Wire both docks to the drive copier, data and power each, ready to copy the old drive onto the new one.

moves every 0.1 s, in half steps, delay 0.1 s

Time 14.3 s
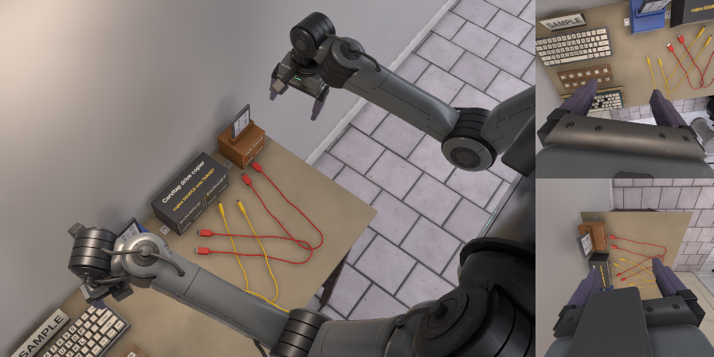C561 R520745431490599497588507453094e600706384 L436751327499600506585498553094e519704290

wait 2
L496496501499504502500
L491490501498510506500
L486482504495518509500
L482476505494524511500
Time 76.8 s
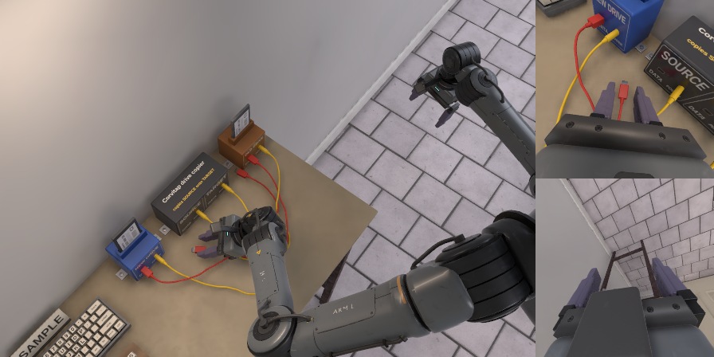C561 R615797466489599501559507420094e667759390 L463817374426567502503500600035e510730298

hold
hold
L498500499500500500465
hold
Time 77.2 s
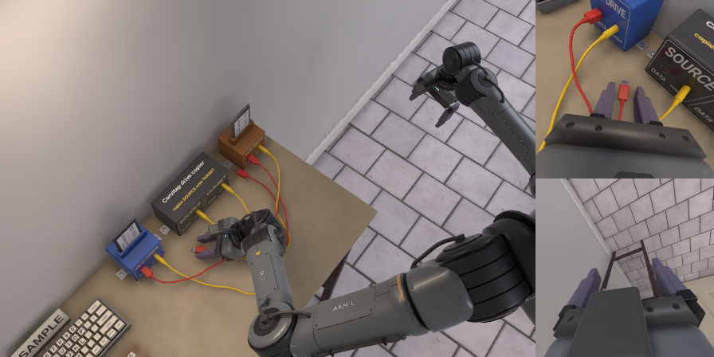C561 R615797466489599501559507420094e667759390 L462820374426567502503500600035e510730299

hold
hold
hold
hold
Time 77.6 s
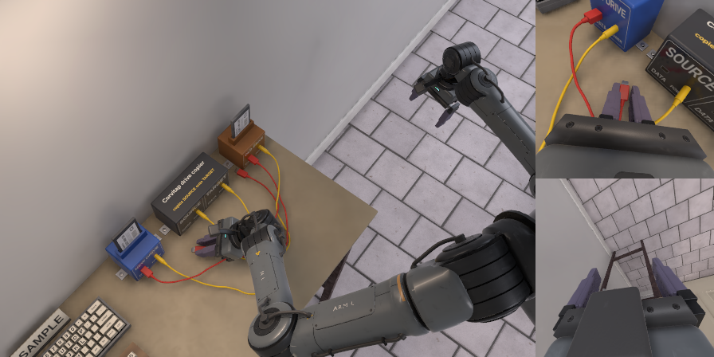C561 R615797466489599501559507420094e667759390 L462820374426567502503500600017e510730299

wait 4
L501500498
hold
hold
hold
L501476504500502500500
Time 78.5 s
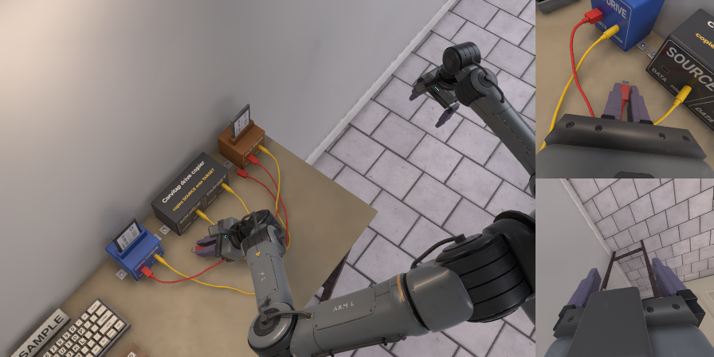C561 R615797466489599501559507420094e667759390 L462820373426567502503500600016e510730299

L505450512500508500500
L510436522500516500500
L517438533500522500500
L526460544500530500500
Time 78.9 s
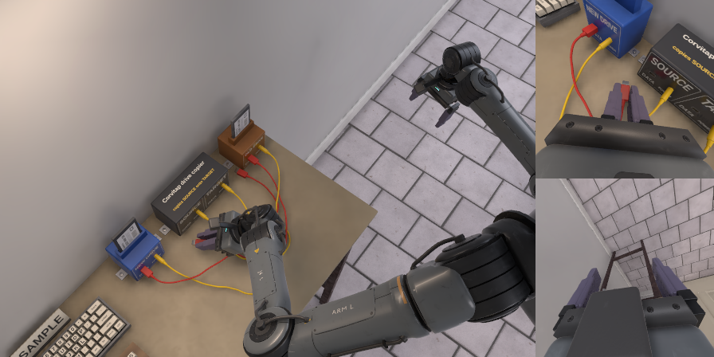C561 R615797466489599501559507420094e667759390 L464809377426567509512500599016e507724295

L532486550500534500500
L534498551500536500500
L534500551501538498500
L534500551501538498500
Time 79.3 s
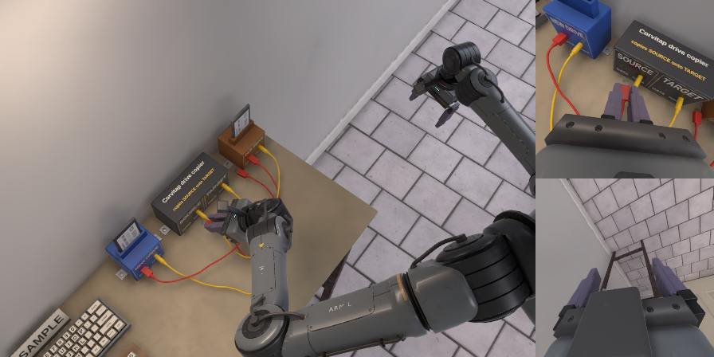C561 R615797466489599501559507420094e667759390 L470805386430567525534501594016e505721296

L532504550500536500500
L522522549500530500500
L506536546500524500500
L491526535502514501500
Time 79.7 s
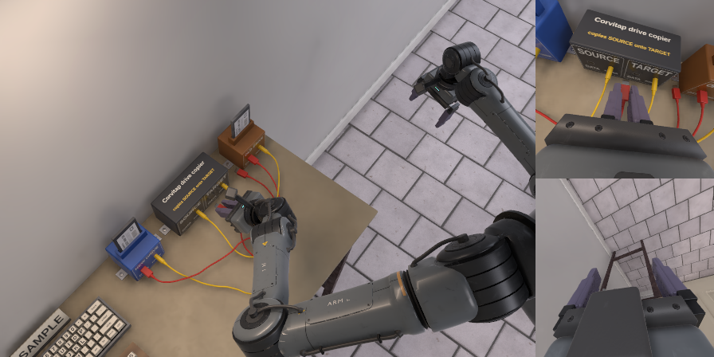C561 R615797466490599501559507420094e667759390 L477808397439567542557501582016e504721299

L482510524
L488502511500502500500
L497500503
hold
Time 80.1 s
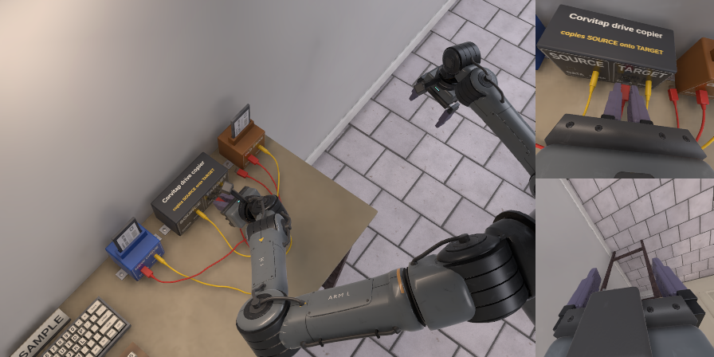C561 R615797466489599501559507420094e667759390 L474811403442567547563500578016e505723303

hold
L496500501
L492500504
L494500506
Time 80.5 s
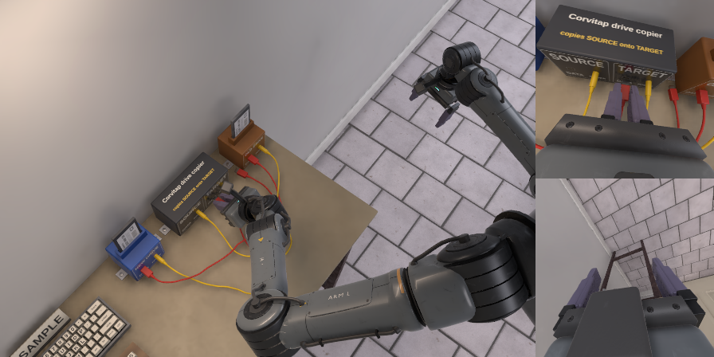C561 R615797466489599501559507420094e667759390 L474811403442567547563500578016e505723303

L494500506
L494498506
L492498506
L486496510
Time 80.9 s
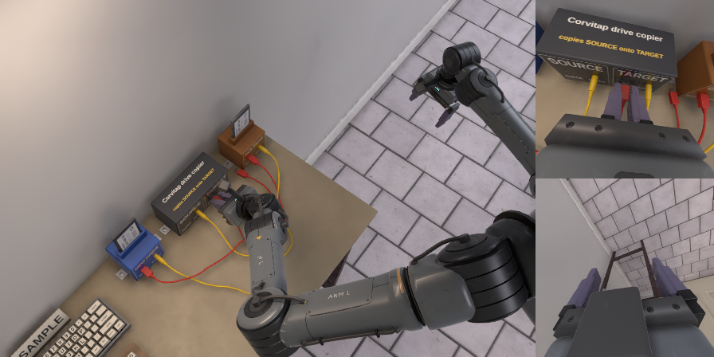C561 R615797466489599501559507420094e667759390 L473811404442567546563500578016e506724304

L480494517
L473490521
L467488523
L470488522503498503500
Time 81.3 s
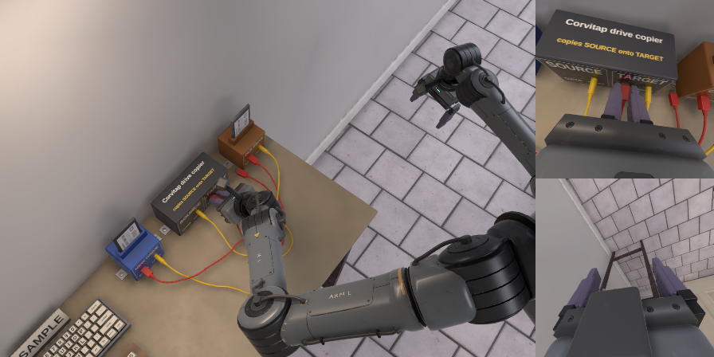C561 R615797465490599501559507420094e667759390 L472811405443569546563501577016e505724305

L473488519
L484494510
L497500501
L500500500
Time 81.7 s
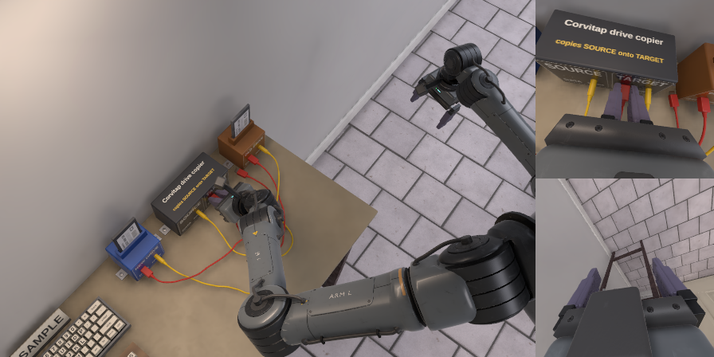C561 R615797466490599501559507420094e667759390 L471811406443569546563500578016e505724305

L500500500
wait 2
L500500500500500500519
hold
L498500499
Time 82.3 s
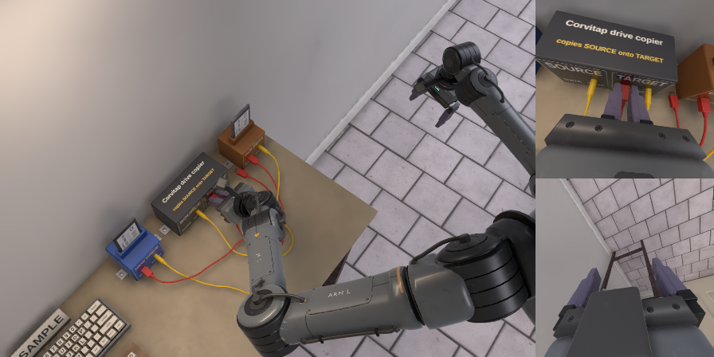C561 R615797466489599501559507420094e667759390 L471811406442567546563500578016e506724305

hold
hold
hold
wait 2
L511482493
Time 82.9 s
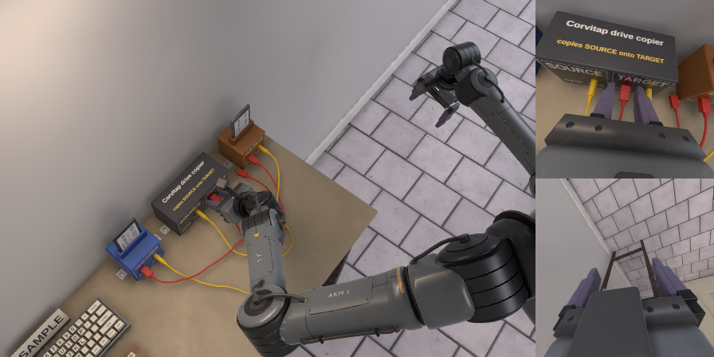C561 R615797466489599501559507420094e667759390 L471811405442567546563500578035e506724305

L522466490500500500495
L537468508500498500500
L554476534500496500488
L565490558500496500500
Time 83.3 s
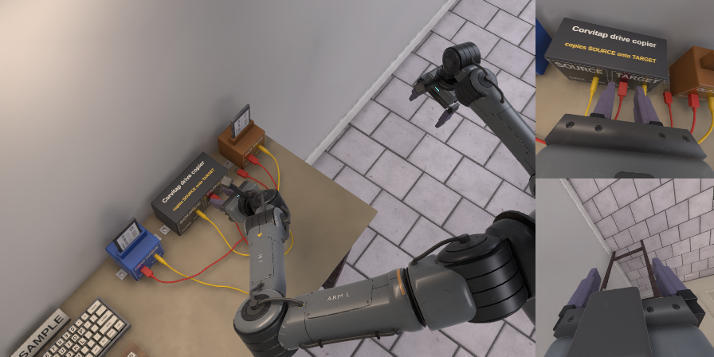C561 R615797466489599501559507420094e667759390 L476806405442567546562501578035e505722302

L563506566500496500487
L558522562502494501500
L552528556
L538530539500498500500
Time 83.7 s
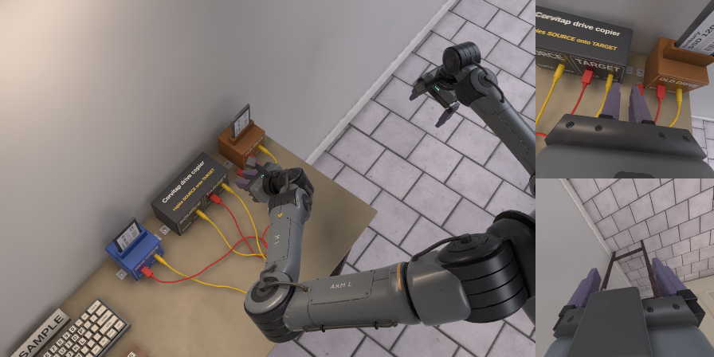C561 R615797466490599501559507420094e667759390 L489806418440567544559500581020e509730314

L522524524500498500500
L510514509
L503504503
hold
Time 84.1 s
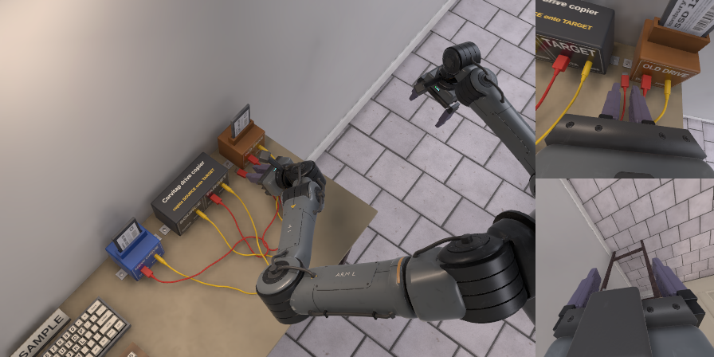C561 R615797466490599501559507420094e667759390 L495812424439567543558500581020e514734321

hold
L492510504
L486522510
L486526512
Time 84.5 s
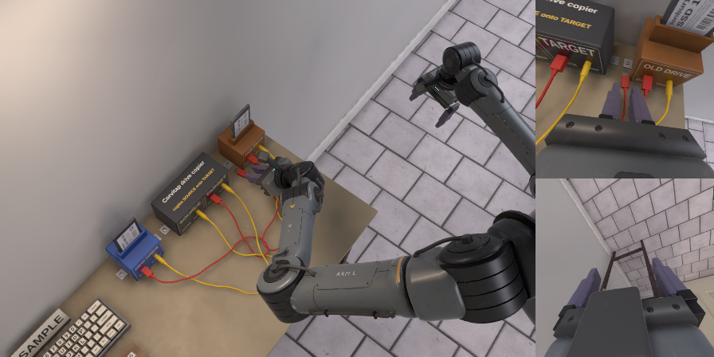C561 R615797466489599501559507420094e667759390 L494813425439567543558500581020e514734322

L487526508
L490524505
L492518504
L497510503
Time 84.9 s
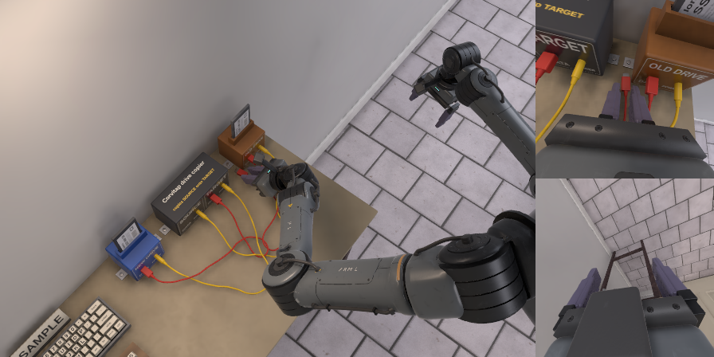C561 R615797466489599501559507420094e667759390 L492819427439567543558500581020e516736325

hold
hold
L500500500500500500480
hold
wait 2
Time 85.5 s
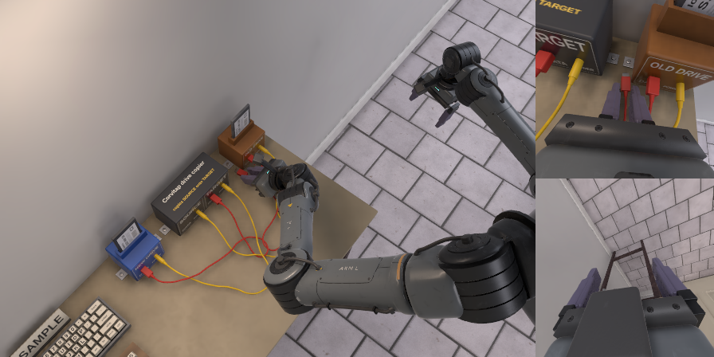C561 R615797466489599501559507420094e667759390 L491820427439567543558500581020e517737326

hold
hold
hold
hold
L511500485
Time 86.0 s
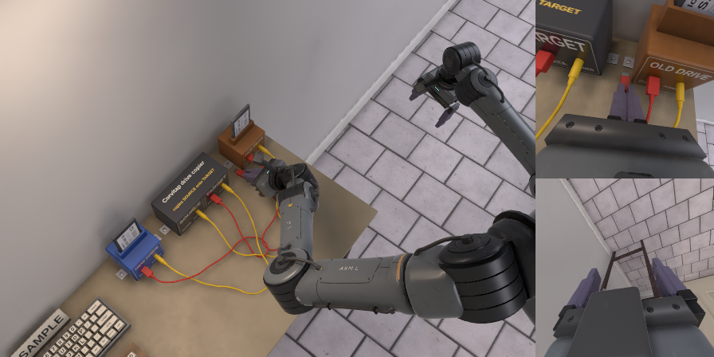C561 R615797466489599501559507420094e667759390 L491820427439567543558500581005e517737326

L524498470
L522500463
L513500466500500500527
L508500482
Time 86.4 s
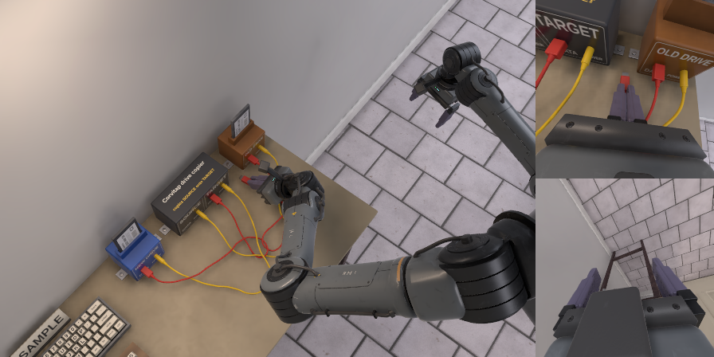C561 R615797466489599501559507420094e667759390 L495819421439567543558500581005e515736322

L502502492
hold
hold
hold
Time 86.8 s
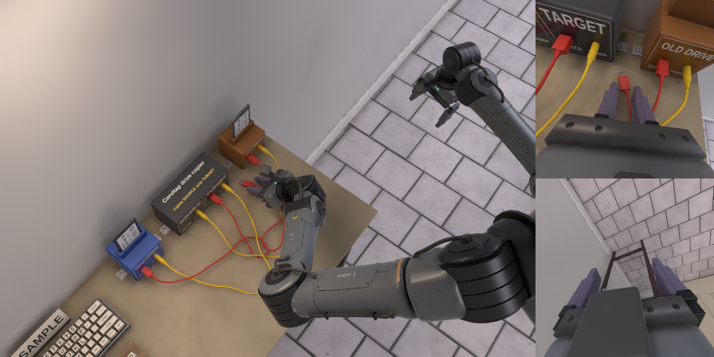C561 R615797466489599501559507420094e667759390 L496820419440567543558500581032e515735320

hold
hold
hold
L499494502500492500500
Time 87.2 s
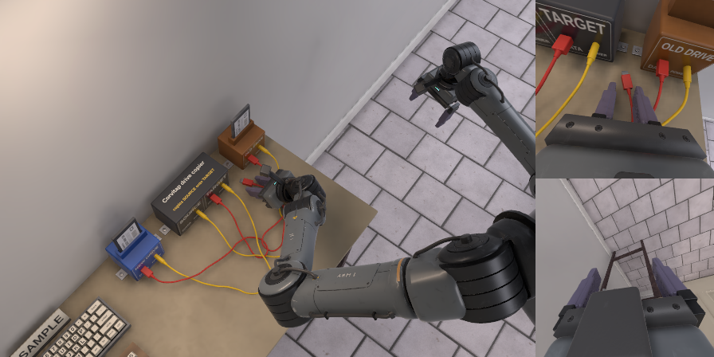C561 R615797466489599501559507420094e667759390 L496820419440567543558500581032e515736320

L496490505500486500500
L496488507500482500500
L494486506500480500500
L494486506500478500500
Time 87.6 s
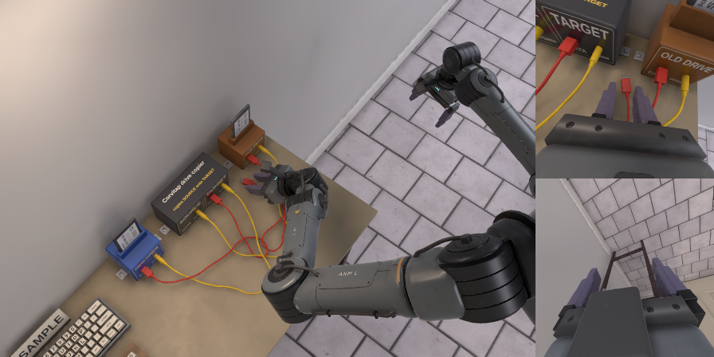C561 R615797466489599501559507420094e667759390 L495817420435567536549500587032e516737322

L494486506500478500500
L496486507500478500500
L494488505500480500500
L492504504500486500500
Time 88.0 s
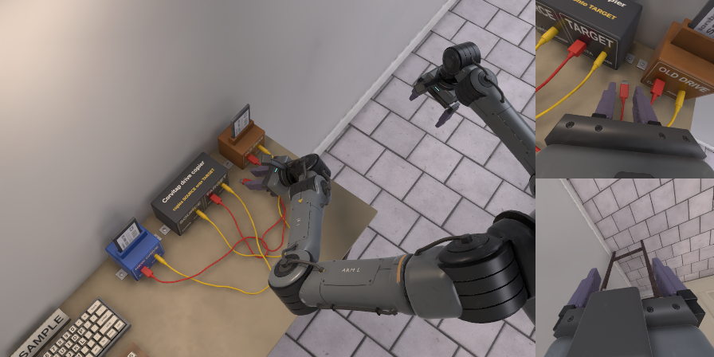C561 R615797466490599501559507420094e667759390 L494814422430567525534500594032e519739326

L491520503500492500500
L492526504
L493524502
L496516501
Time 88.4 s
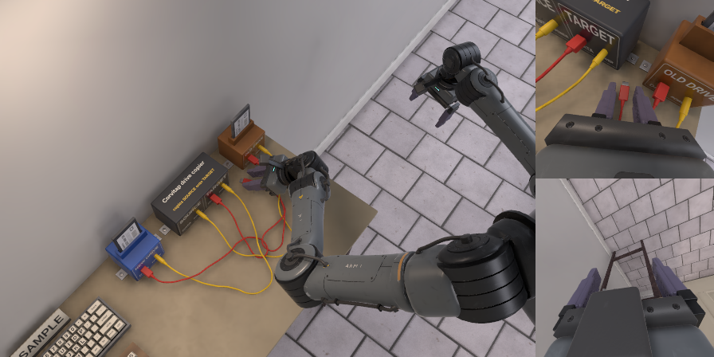C561 R615797466490599501559507420094e667759390 L492818423429567521528500596032e522741330

hold
hold
L500498500500500500468
hold
L500500500
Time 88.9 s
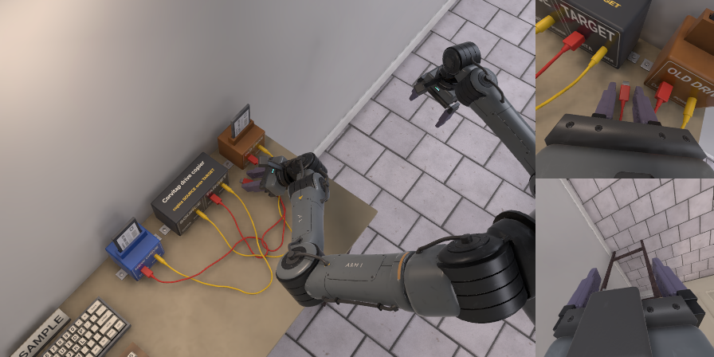C561 R615797466489599501559507420094e667759390 L492820423429567521529500596032e523741331

hold
hold
hold
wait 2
L500482494500502500500
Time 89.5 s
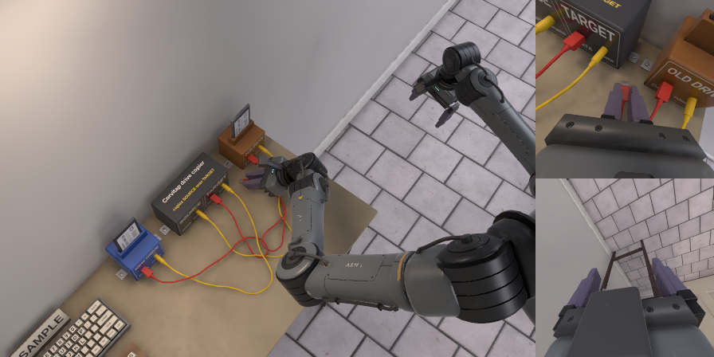C561 R615797466489599501559507420094e667759390 L492820423429567521529500596016e523741331

L497460482500504500500
L489444469500506500500
L484438457500508500500
L471454445500512500500
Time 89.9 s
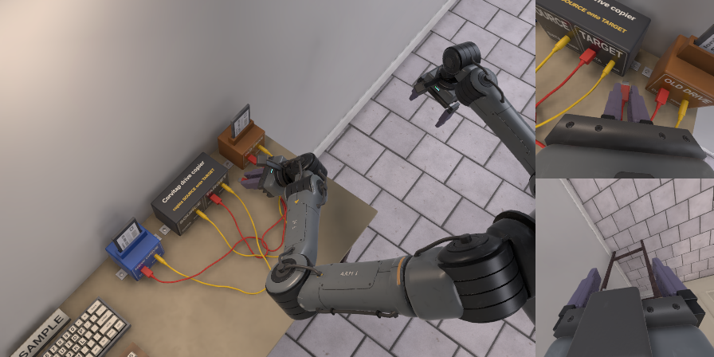C561 R615797466489599501559507420094e667759390 L491810418430567524532499595016e518738324

L457478432500516500500
L448492425500518500500
L446498426500520500500
L446500426500520500500
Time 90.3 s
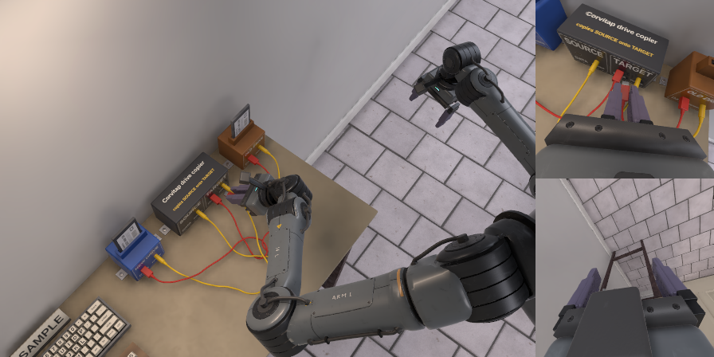C561 R615797466489599501559507420094e667759390 L481805403433567533544499590016e510730306

L446500426500520500500
L446504426498520499500
L446510433500518500500
L449524455500514500500
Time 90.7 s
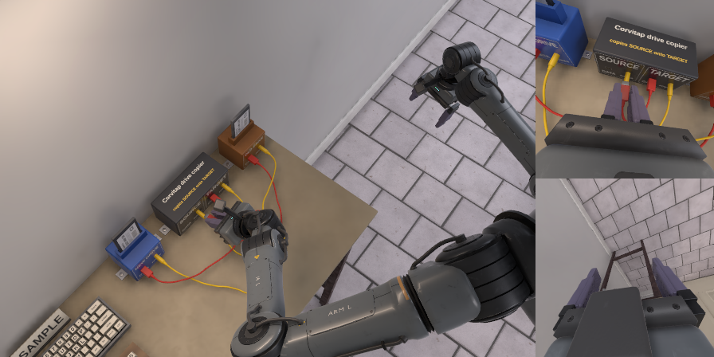C561 R615797466489599501559507420094e667759390 L469806387439567542557500582016e504717291

L455534477500510500500
L465522499
L476508509500502500500
L487502508
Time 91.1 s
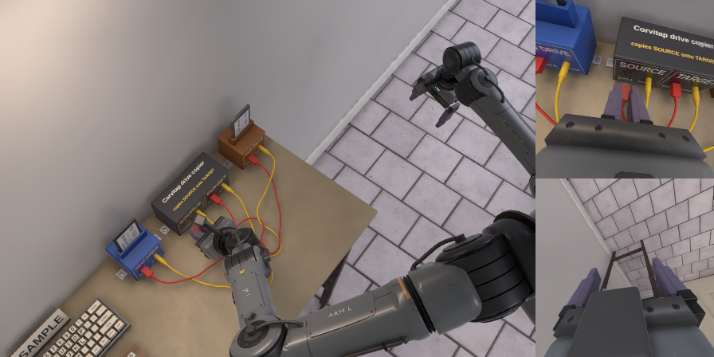C561 R615797466489599501559507420094e667759390 L460811383442567546562500579016e503715289

L495500503
L500500500
hold
hold
L497500503
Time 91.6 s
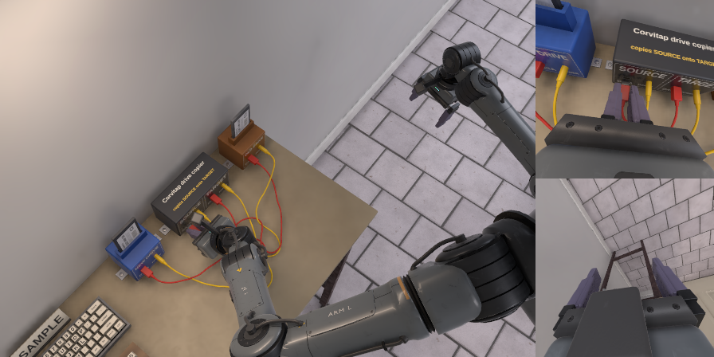C561 R615797466489599501559507420094e667759390 L459811384442567546562500578016e504716290

L494500505
L494498506
L494498506
L492500506
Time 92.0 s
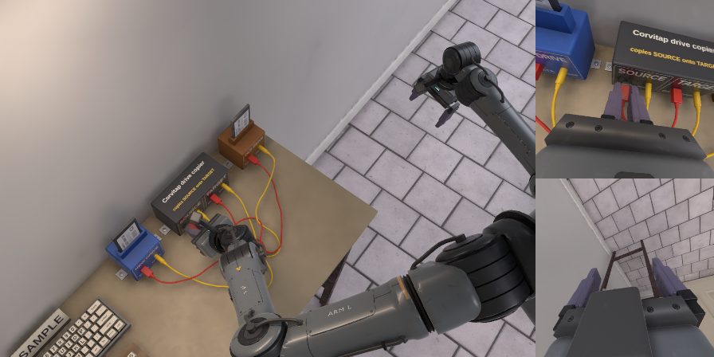C561 R615797466489599501559507420094e667759390 L458811384442567546562500578016e504716291

L489498507
L486496510
L481494515
L473490521
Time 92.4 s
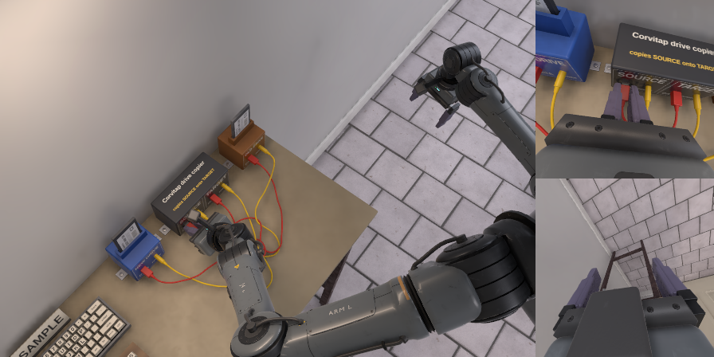C561 R615797466490599501559507420094e667759390 L457811385443568546562500578016e504716292

L467486523
L470486522
L475488519
L487492508
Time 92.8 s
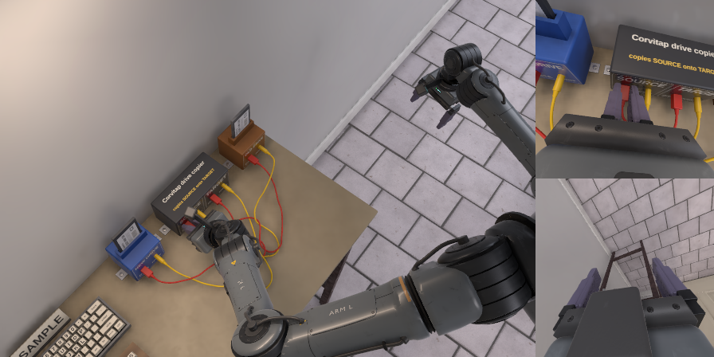C561 R616798465490599501559507420094e667759390 L456811386444569545563500578016e503716293

L498498499
L501500498
hold
hold
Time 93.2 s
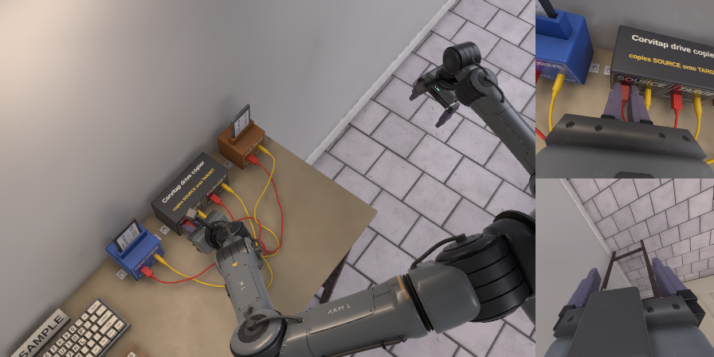C561 R615797466489599501559507420094e667759390 L456811386442567546562500578016e504717292

L500498500500500500519
hold
L500500500
L500500500
hold
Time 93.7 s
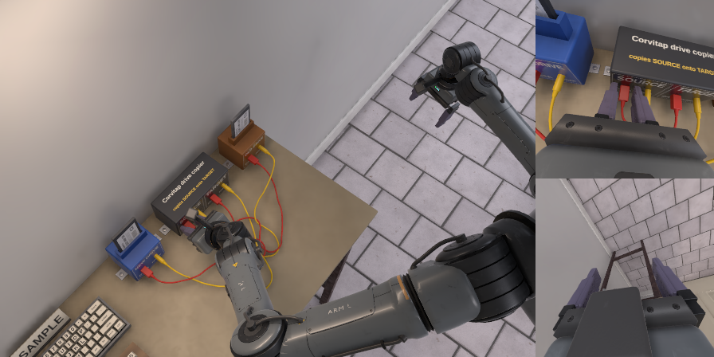C561 R615797466489599501559507420094e667759390 L455811386442567546562500578034e504717292

hold
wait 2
L511480493
L524458484500500500506
L543446484
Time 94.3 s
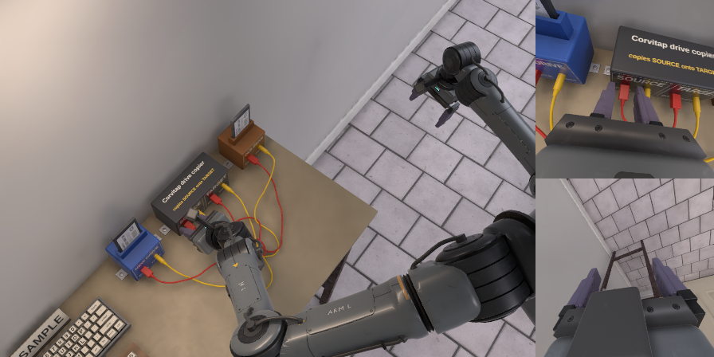C561 R615797466490599501559507420094e667759390 L457809386442567546562500578035e503715291

L562442490500500500514
L576440497
L582440501500500500508
L582442501
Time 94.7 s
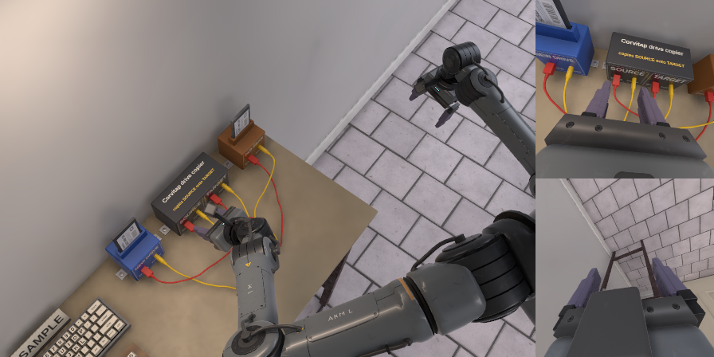C561 R615797466489599501559507420094e667759390 L469796383442567546562500578049e501705285

L575448501500500500503
L560460502
L539474502
L518488502
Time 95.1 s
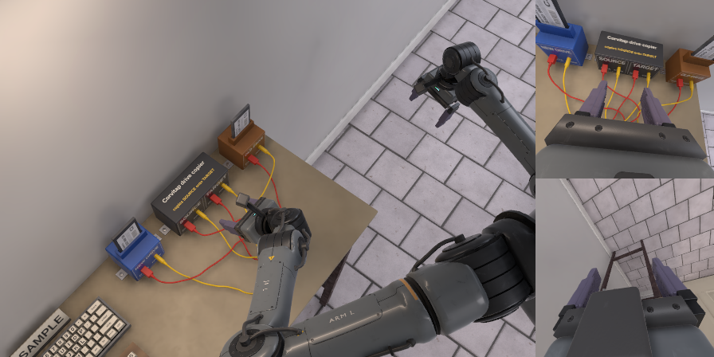C561 R615797466489599501559507420094e667759390 L486785383442567546562500578060e500700282

L506496502
hold
L500500500
hold
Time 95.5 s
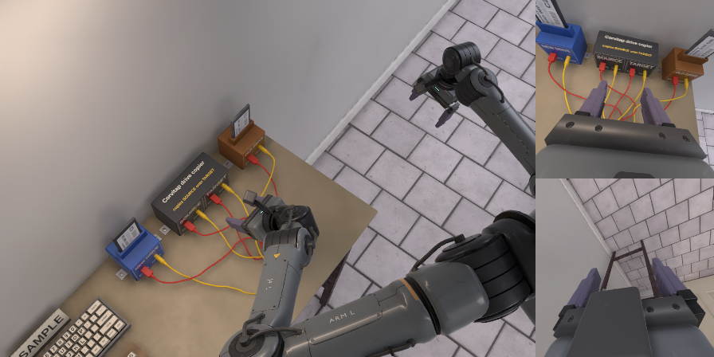C561 R615797466489599501559507420094e667759390 L488783383442567546562500578060e500700282

hold
hold
hold
hold
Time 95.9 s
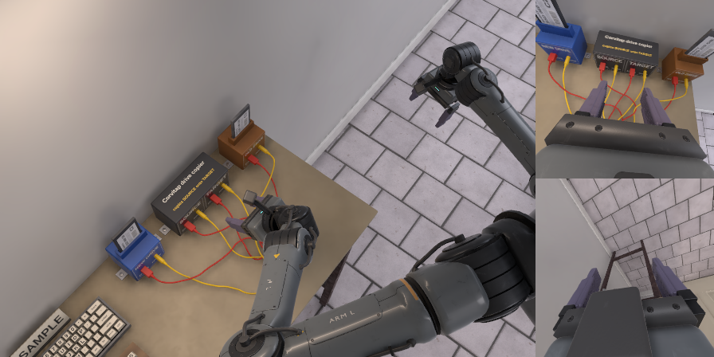C561 R615797466489599501559507420094e667759390 L488783383442567546562500578060e500700282

hold
hold
hold
hold
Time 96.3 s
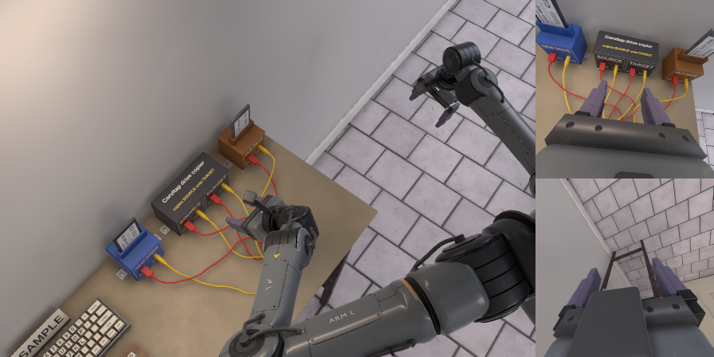C561 R615797466489599501559507420094e667759390 L488783383442567546562500578060e500700282

done
